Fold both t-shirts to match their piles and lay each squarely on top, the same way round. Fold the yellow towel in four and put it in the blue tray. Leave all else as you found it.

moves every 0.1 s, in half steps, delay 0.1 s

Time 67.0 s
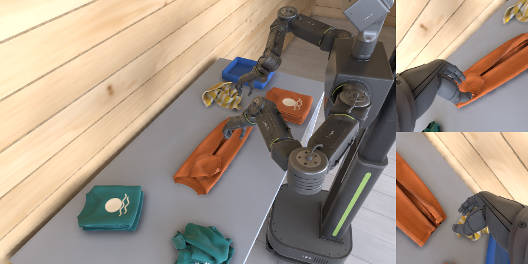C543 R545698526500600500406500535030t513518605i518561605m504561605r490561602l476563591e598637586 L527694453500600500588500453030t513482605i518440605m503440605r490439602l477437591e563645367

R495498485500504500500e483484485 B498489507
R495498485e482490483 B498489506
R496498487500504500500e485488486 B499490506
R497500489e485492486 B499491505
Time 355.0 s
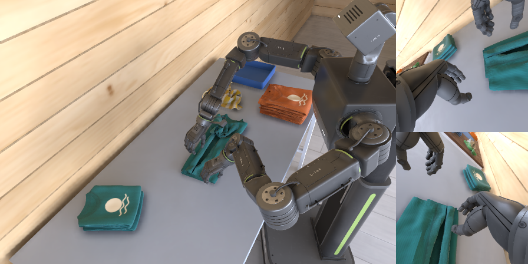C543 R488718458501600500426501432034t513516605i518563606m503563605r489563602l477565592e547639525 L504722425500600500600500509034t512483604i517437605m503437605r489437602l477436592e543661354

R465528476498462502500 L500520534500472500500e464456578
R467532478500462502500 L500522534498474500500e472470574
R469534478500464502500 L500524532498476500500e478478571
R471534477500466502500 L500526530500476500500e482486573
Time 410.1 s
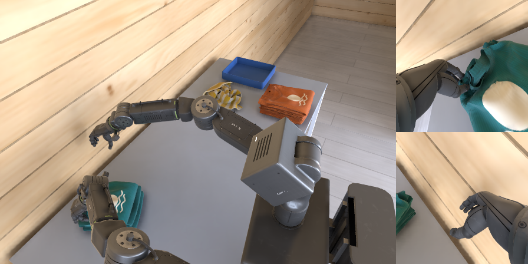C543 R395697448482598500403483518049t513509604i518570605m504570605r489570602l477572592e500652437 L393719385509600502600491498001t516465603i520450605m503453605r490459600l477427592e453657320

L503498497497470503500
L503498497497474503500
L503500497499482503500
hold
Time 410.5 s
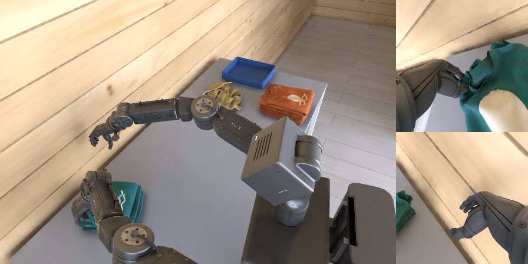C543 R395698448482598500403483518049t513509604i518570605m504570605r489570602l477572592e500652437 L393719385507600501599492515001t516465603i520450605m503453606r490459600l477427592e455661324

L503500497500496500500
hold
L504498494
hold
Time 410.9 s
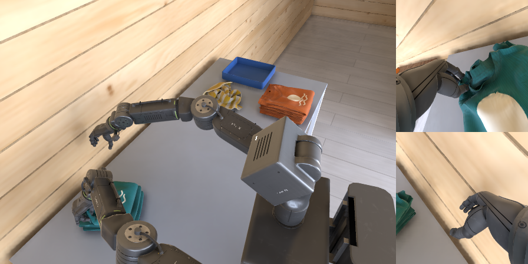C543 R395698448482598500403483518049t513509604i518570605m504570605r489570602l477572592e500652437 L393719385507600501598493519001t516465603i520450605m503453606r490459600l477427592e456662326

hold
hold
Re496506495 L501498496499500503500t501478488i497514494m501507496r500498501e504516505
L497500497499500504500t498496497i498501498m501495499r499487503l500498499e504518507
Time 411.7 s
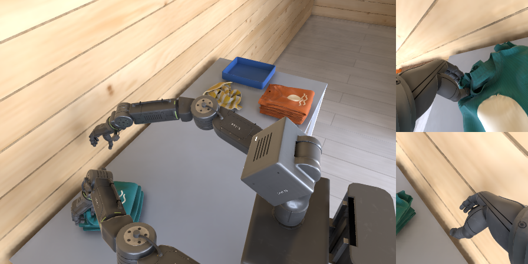C543 R395698448482598500403483518049t513509604i518570605m504570605r489570602l477572592e500652437 L392719385504600501598495519029t513479604i519438606m503438606r488438603l477427592e456664326

L494500494t500504500i500498500m500497500r501496499l500498499
L494498496500500506500i500501500
L494498496500502506500
L494498496500502506500l500499500
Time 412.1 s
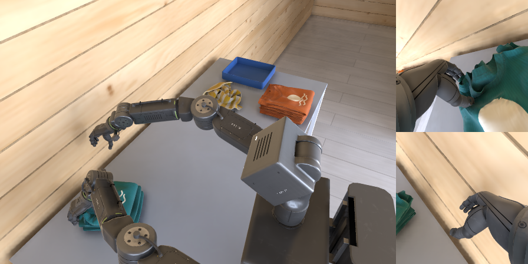C543 R395698448482598500403483518049t513509604i518570605m504570605r489570602l477572592e500652437 L390720385501600500598499520052t513493605i518429605m503429605r489429602l477427592e457665326

L494498494498502507500l500499500e503516503
L494498494498500507500l499498499
L494500494498500507500l500499499
L494500494500500506500
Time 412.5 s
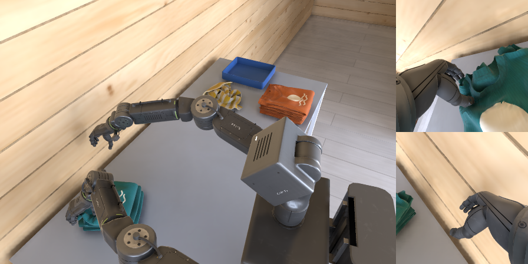C543 R395698448482598500403483518049t513509604i518570605m504570605r489570602l477572592e500652437 L389719384498600499598502519051t513492605i518430605m503429605r489429602l477427592e456666326

L496500495500500506500
L496498495500500506500l499499499
L498498494l499497499
Ll499497499
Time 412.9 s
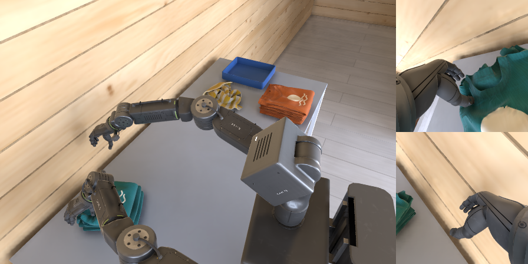C543 R395698448482598500403483518049t513509604i518570605m504570605r489570602l477572592e500652437 L387720384494600499598506519051t513492605i518430605m503429605r489429602l478430593e457666326

hold
hold
L492498494498504507500
L480496492497506516500e503516501
L471496491497508522500e501522496
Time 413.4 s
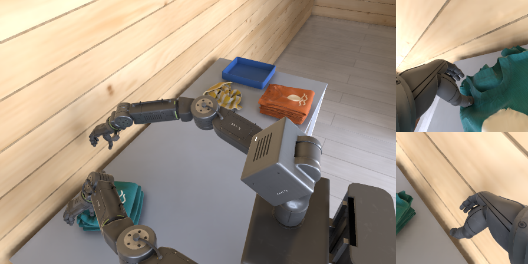C543 R395698448482598500403483518049t513509604i518570605m504570605r489570602l477572592e500652437 L386720384493600498598508518051t513492605i518430605m503429605r489429602l478430593e457667326

L470492491496508527500e500522494
L471490491497510528500
L472484493498512530500
L481478494498512526500
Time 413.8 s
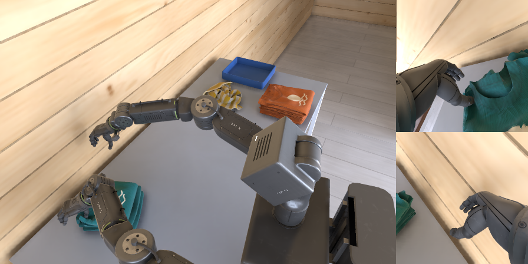C543 R395698448482598500403483518049t513509604i518570605m504570605r489570602l477572592e500652437 L381719383480598497597521513051t513492605i518430605m503429605r489429602l478430593e456669325

L490470495499512522500
L496458495498512513500
L502448493500512506500
L506446492500514500500
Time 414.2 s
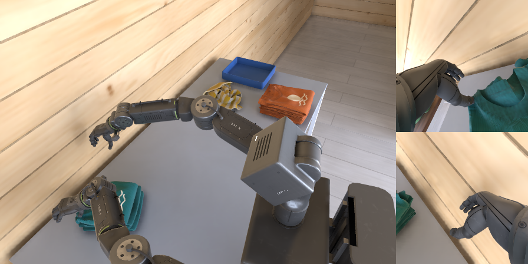C543 R395698448482598500403483518049t513509604i518570605m504570605r489570602l477572592e500652437 L378714383467594497594533506051t513492605i518430605m503429605r489429602l478430593e453668320

L509448490501516496500
L514452491500518494500
L519454487499520492500
L526458485499522490500
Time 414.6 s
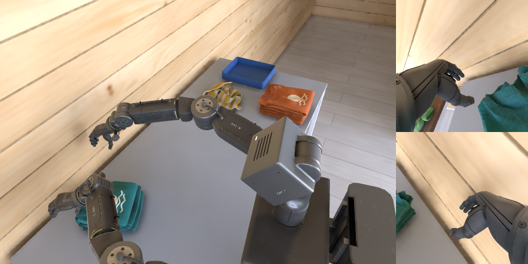C543 R395698448482598500403483518049t513509604i518570605m504570605r489570602l477572592e500652437 L378706382468595500595532498051t513492605i518430605m503429605r489429602l478430593e450663314

L531460481499524490500
L537464479498524488500e486470448
L540466476498522488500
L544470474499522490500
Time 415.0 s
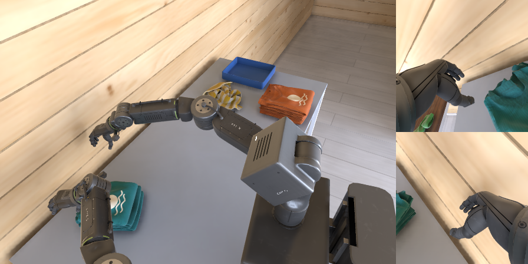C543 R395698448482598500403483518049t513509604i518570605m504570605r489570602l477572592e500652437 L383700380473596503595528486051t513492605i518430605m503429605r489429602l478430593e447659305

L546474474499520490500
L548478475499520490500
L548482475499518490500
L548484475499518490500
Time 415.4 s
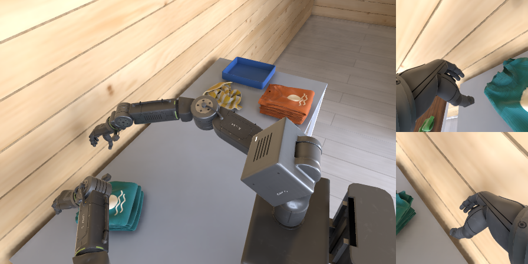C543 R395697448482598500403483518049t513509604i518570605m504570605r489570602l477572592e500652437 L390696376478597505594523475051t513492605i518430605m503429605r489429602l478430593e446655295

L545486476499516492500
L534492482
L519496489499506496500
hold
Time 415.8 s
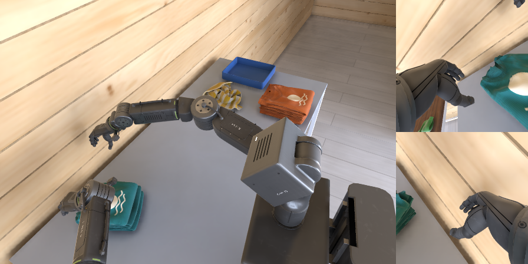C543 R395697448482598500403483518049t513509604i518570605m504570605r489570602l477572592e500652437 L397694373482598506592519466051t513492605i518430605m503429605r489429602l478430593e446653288

hold
hold
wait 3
L500500500
hold
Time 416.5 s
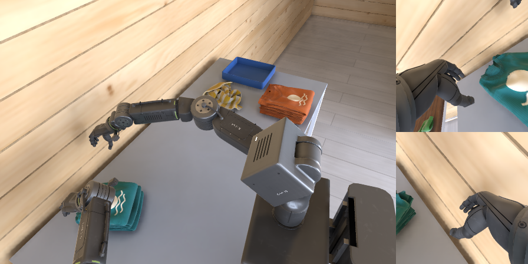C543 R395698448482598501403483518049t513509604i518570605m504570605r489570602l477572592e500652437 L398694372484598506592517465051t513492605i518430605m503429605r489429602l478430593e446653287

hold
L501498497
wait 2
R512498479501498502500
R520500461502498506500
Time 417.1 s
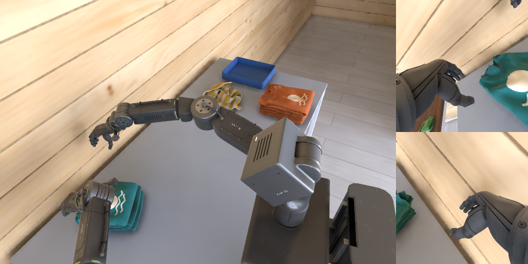C543 R395698448482598501403483518049t513509604i518570605m504570605r489570602l477572592e500652437 L398694373484598506592517465051t513492605i518430605m503429605r489429602l478430593e446653287

R529502443503496508500
R532506434501494510500
R534508427501492510500
R532510421501492510500
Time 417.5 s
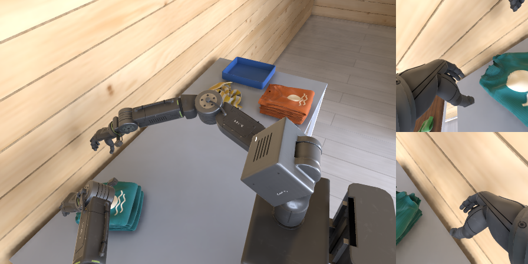C543 R398698441479598502404479516049t513509604i518570605m504570605r489570602l477572592e504648440 L398694373484598506592517465051t513492605i518430605m503429605r489429602l478430593e446653287

R531510417501492510500
R529514414501492510500e508492506
R527514412500492513500e504502505
R523516414500492513500
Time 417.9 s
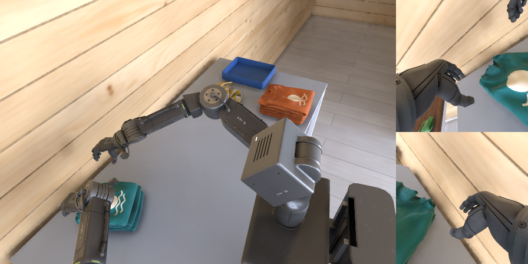C543 R402700429473596502405473512049t513509604i518570605m504570605r489570602l477572592e508645443 L398694373484598506592517465051t513492605i518430605m503429605r489429602l478430593e446653287

R519516415500492513500
R516516418502492512500
R511518420503492514500
R507516423503494514500
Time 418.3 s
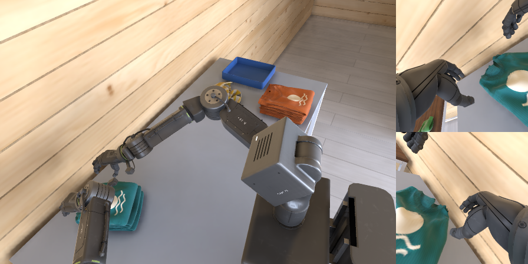C543 R405702415466594501406466508049t513509604i518570605m504570605r489570602l477572592e508648444 L398694373484598506592517465051t513492605i518430605m503429605r489429602l478430593e446653287

R504518431502494512500e479534488
R502516438502494512500e478524484
R502512457e483516487
Re489510491
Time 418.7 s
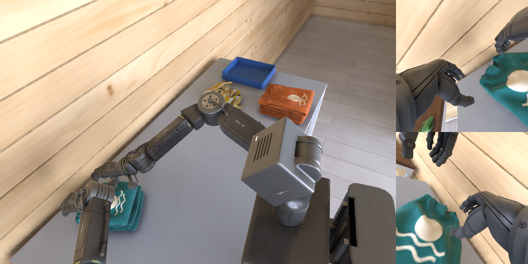C543 R406705404460591502409460504049t513509604i518570605m504570605r489570602l477572592e506653442 L398694373484598506592517465051t513492605i518430605m503429605r489429602l478430593e446653287

hold
hold
hold
hold
hold
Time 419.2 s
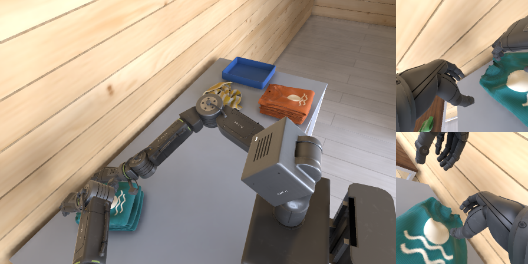C543 R406706401458591502409458503049t513509604i518570605m504570605r489570602l477572592e505654442 L398694373484598506592517465051t513492605i518430605m503429605r489429602l478430593e446653287

R500498500
R501500502
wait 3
R502498499
Rt513507501i500508500m500503501r500501500
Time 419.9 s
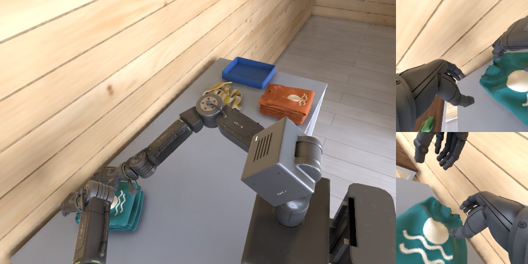C543 R405706401458591501409458503049t513509604i518570605m504570605r489570602l477572592e505654442 L398694373484598506592517465051t513492605i518430605m503429605r489429602l478430593e446653287

Rt535524495i502524495m500516501r499509500l499502499
Rt545544482i503537487m500537496r498527497l496510496
Rt532557467i504540477m500548484r497542486l493520490
Rt497559461i503523485m500536484r497536484l492524484
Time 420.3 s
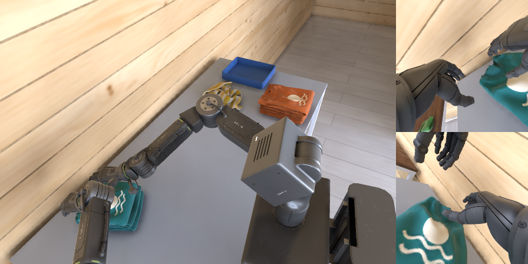C543 R405706401458591501409458503048t555538596i520600598m503597605r488589602l474578590e505654442 L398694373484598506592517465051t513492605i518430605m503429605r489429602l478430593e446653287

Rt487539472m500518488r498519488l494521484
Rt490518487i501505495m500508493r499508493l496512489
Rt496505496m500506495r499506494
R502500499t497502499m500504496l499502498
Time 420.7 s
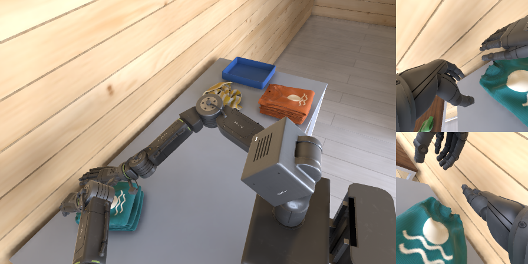C543 R405706401458591501409458503024t550586563i522618584m503625589r486617586l467603573e505654442 L398694373484598506592517465051t513492605i518430605m503429605r489429602l478430593e446653287

R499508498t497501500m500502498l500501499
R497518497501500502500m500502498r500501499l500501498
R494528496499500504500m500502497l500501498
R494532496500500506500
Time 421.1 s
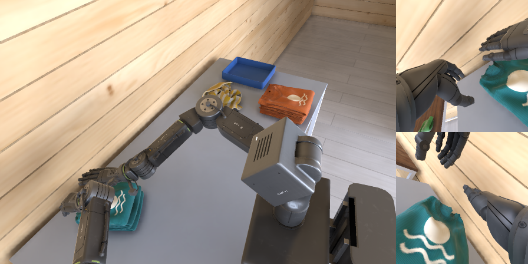C543 R405708401457590502410457503025t547587563i523620582m503629586r485622582l467603572e504655442 L398694373484598506592517465051t513492605i518430605m503429605r489429602l478430593e446653287

R494538496500500506500l500501498
R494540496500500506500m501500500
R495542498500500506500m500500501
R495544498500500506500l499501498
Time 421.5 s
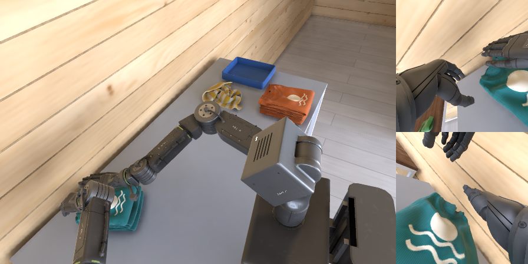C543 R403714401455589501411455503025t547587563i523620582m504629585r485622582l467602573e503661441 L398694373484598506592517465051t513492605i518430605m503429605r489429602l478430593e446653287

R497546497500500506500
R497546497500500506500e495540491
R499546498500500506500l500502498
R500546500
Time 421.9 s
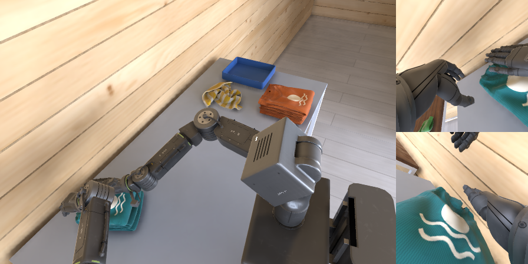C543 R402722401452587501413452503025t547587563i523620582m503629586r485622582l467602574e503668440 L398694373484598506592517465051t513492605i518430605m503429605r489429602l478430593e446653287

R502546499
R502544499l500501498
R501542497l500501498
R503538497
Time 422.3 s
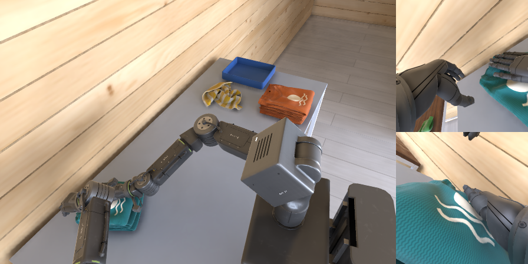C543 R402729401450587502413450503025t547587563i523620582m503629586r485622582l467603572e502674439 L398694373484598506592517465051t513492605i518430605m503429605r489429602l478430593e446654287

R503536497l499501498
R502530499
R502522499
Rl500501498
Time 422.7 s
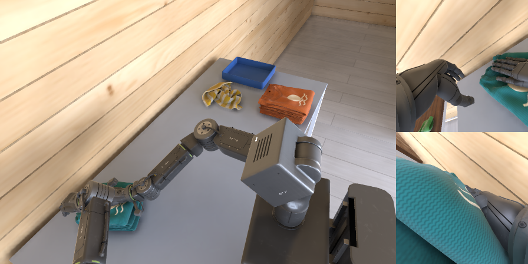C543 R402735400450587501413450503025t547587563i523620582m503629586r485622582l466602573e502679438 L398694373484598506592517465051t513492605i518430605m503429605r489429602l478430593e446654287

hold
hold
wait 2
R502480499e499484503
R502460499e498470505
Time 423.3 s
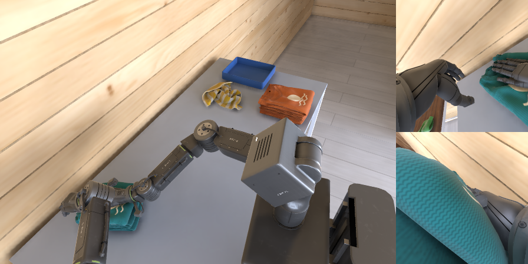C543 R402736400451587501413450503025t547587563i523620581m503629586r485622582l467602574e502680438 L398694372484598506592517465051t513492605i518430605m503429605r489429602l478430593e446654287

R502442499t500501499e496458508
R502434499e496454508
R502434499500502500500t500501500e501454510
R504436501499504498500e501454508
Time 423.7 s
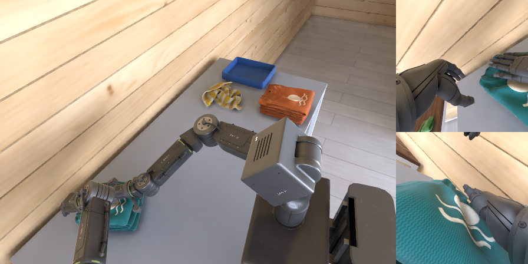C543 R402727401450587502413450503025t547588562i523620581m503629586r485622582l467602574e502674439 L398694373484598506592517465051t513492605i518430605m503429605r489429602l478430593e446653287

R508440510498506494500t501499501e503456509
R513442519497508492500t498500501e506450511
R521446531495508491500t499500500
R527448541495508491500t501500500
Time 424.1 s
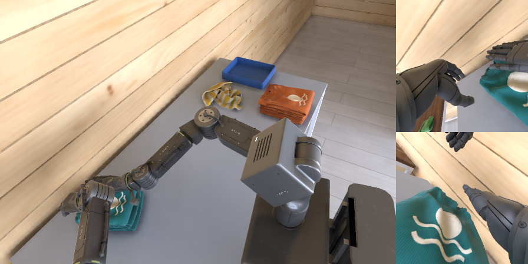C543 R403718402453588502412453507025t547587563i523620581m503629586r485622582l467602573e503667441 L398694372484598506592517465051t513492605i518430605m503429605r489429602l478430593e446653287

R535454553494510489500t501500500
R540458562494510489500
R545466569494510489500
R546472573497508491500e550468534
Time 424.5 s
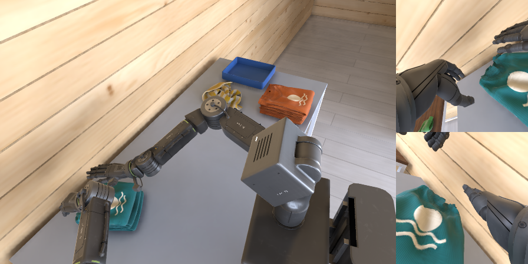C543 R409711411458591502410458513025t548587563i523620581m503629586r485622582l467602573e509659446 L398694373484598506592517465051t513492605i518430605m503429605r489429602l478430593e446653287

R546478571497508491500e551470531
R542484566497506492500t499500500e545474525
R530490545
hold
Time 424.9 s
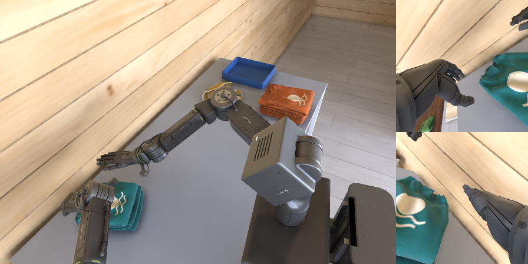C543 R416708423462592501409462517025t547587563i523620581m503629586r485622582l467602573e517655451 L398694373484598506592517465051t513492605i518430605m503429605r489429602l478430593e446653287

hold
Rl500502498
Rl500501499
Rl500501498
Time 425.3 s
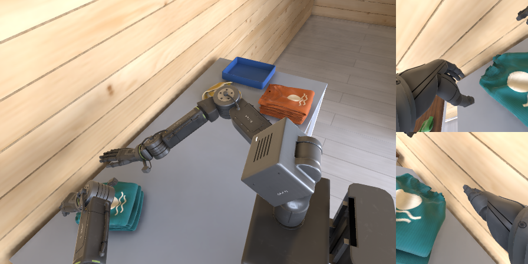C543 R417708425462593501409463518025t546587563i523620581m503629586r485622582l467603572e520654453 L398694373484598506592517465051t513492605i518430605m503429605r489429602l478430593e446654287

Rt503499501i500499502
Rt516484510i498492509m500496504r501498502
Rt518460525i497484515m500482513r502491509l501499501
Rt500436537i496477517m500469517r503484514l504494507
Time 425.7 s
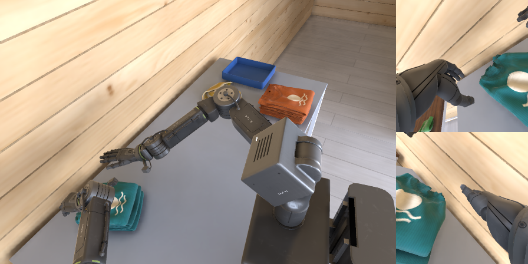C543 R417708425463593501409463518029t556580567i522616587m503626589r486620583l467602573e520654453 L398694373484598506592517465051t513492605i518430605m503429605r489429602l478430593e446654287

Rt464424533i497478514m500470513r503475516l507492508
Rt454439518i498484508m500481506r502482510l507491508
Rt464464504m500490502r501487506
Rt483483498m500495501r501493503l502495503
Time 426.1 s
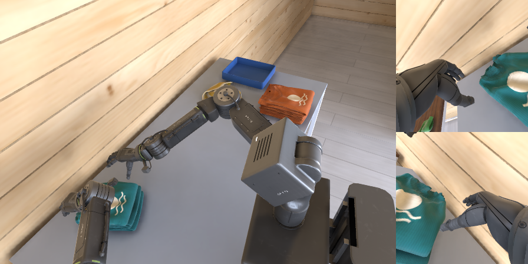C543 R417708425463593501409463518080t527500606i518591603m504593605r489596600l474593582e520654453 L398694373484598506592517465051t513492605i518430605m503429605r489429602l478430593e446654287

Rt491493498l501496503
Rt494497499 B500499500
Rr500499500l502498502 B499495499
Rl501500500 B499489498
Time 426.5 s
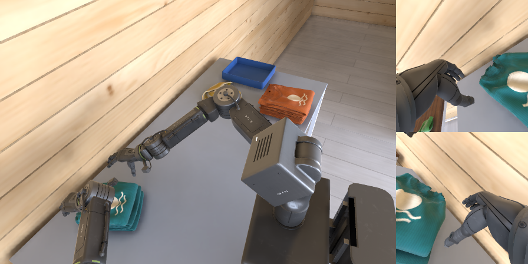C543 R417707425463593501409463518081t513489603i518589604m504590605r489591602l476588586e520654453 L398694373484598506592517465051t513492605i518430605m503429605r489429602l478430593e446654288

B498483498
B497478497
B496472496
B495467495
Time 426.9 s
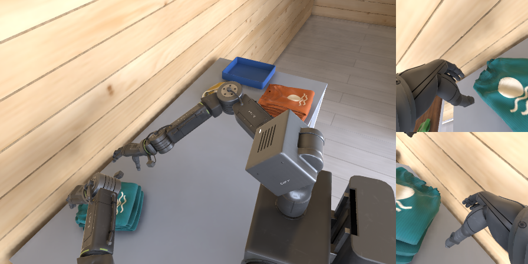C543 R421708433463593502409463519081t512489603i518589604m504590605r489590602l476588585e524654459 L402694381484598506592517465051t513492605i518430605m503429605r489429602l478430593e448654294

B495462495
B494457494
B494452493
B493448492
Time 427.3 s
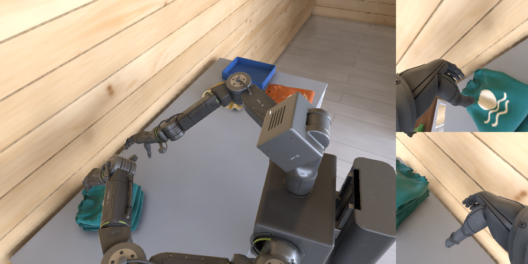C543 R431707450463593502409463520081t512489603i518589604m504590605r489590602l476588585e533654473 L410694398484598507591517463051t513492605i518430605m503429605r489429602l478430593e455653310

B492444492
B492441492
B491438491
B491435490
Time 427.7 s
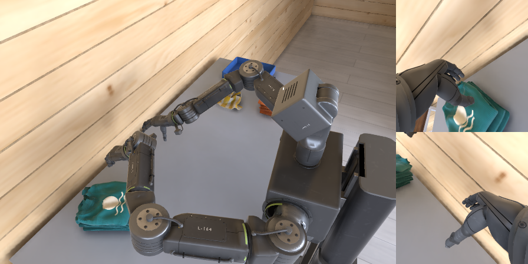C543 R445707475463593503410463522081t512489603i518589604m504590605r489590602l476588585e547654495 L423694424484598507590517461051t513492605i518430605m503429605r489429602l478430593e465653333

B491432490
B491431490
B490429490
R502498499 B490428490
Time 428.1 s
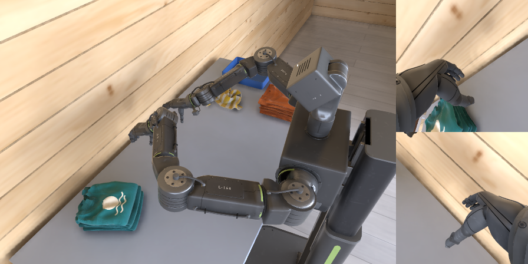C543 R462708504463593504411463525081t512489603i518589604m504590605r489590602l476588585e565654521 L439694454484598507589517458051t513492605i518430605m503429605r489429602l478430593e478653361

B490428490
B490429489
B489429489
B490429490
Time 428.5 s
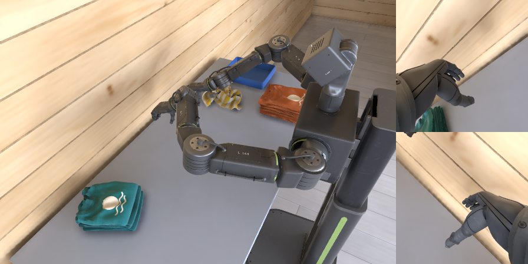C543 R482708534463593505411463528081t512489603i518589604m504590605r489590602l476588585e585654548 L457694485484598508588517455051t513492605i518430605m503429605r489429602l478430593e494653391

B490431491
B491433490
B491435490
B492438491
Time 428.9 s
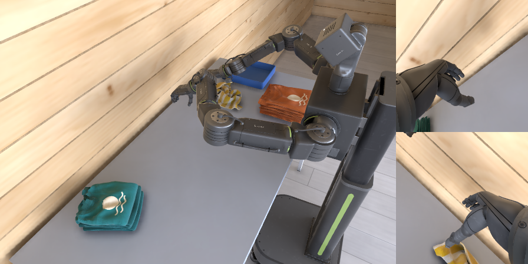C543 R502707563463593506412463530081t512489603i518589604m504590605r489590602l476588585e605654573 L475694514485598508586517453051t513492605i518430605m503429605r489429602l478430593e509654419

B492441492
B492445492
B493449493
B494453493
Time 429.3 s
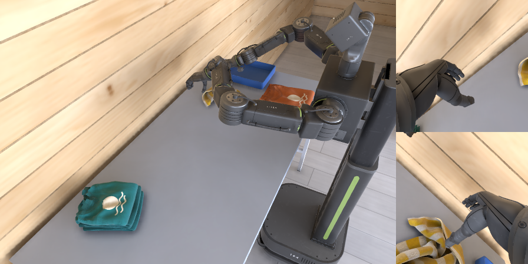C543 R519708586463593507413463532081t512489603i518589604m504590605r489590602l476588585e623654594 L491694538485598508585517451051t513492605i518430605m503429605r489429602l478430593e523654443

B494457494
B494462495
B496468495
B497473496
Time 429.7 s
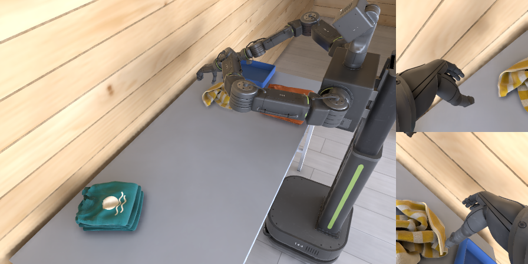C543 R531708602463593508414463534081t512489603i518589604m504590605r489590602l476588585e636654610 L503694555485598509585517449051t513492605i518430605m503429605r489429602l478430593e534654460

B497478497
B497484498
B499490498
hold
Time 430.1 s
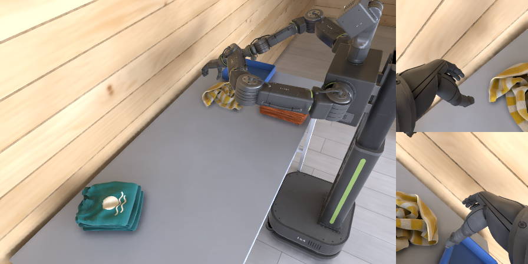C543 R537708610463593508414463535081t512489603i518589604m504590605r489590602l476588585e643654618 L509694563485598509584517449051t513492605i518430605m503429605r489429602l478430593e539654469

hold
hold
hold
hold
